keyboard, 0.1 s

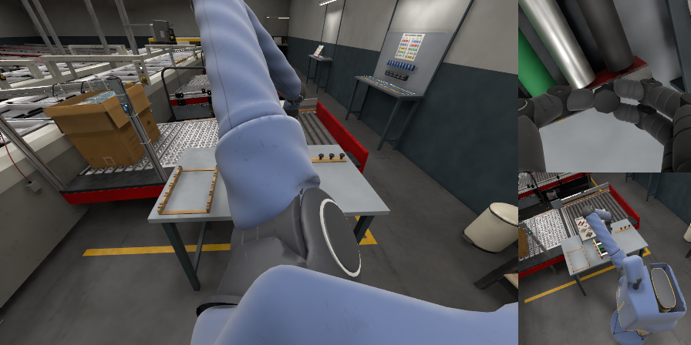R 142 556 851, 0 100 -1, 44 1 90, 20, tips 0 -22 158, 15 19 158, -15 21 159. Base. Head -74 37. Camera 654, 0 60 80, 100 0 0

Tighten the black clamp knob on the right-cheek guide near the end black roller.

> r1 e8 x16 thumb 0 3 0 index 0 -4 0 middle 0 -3 -1
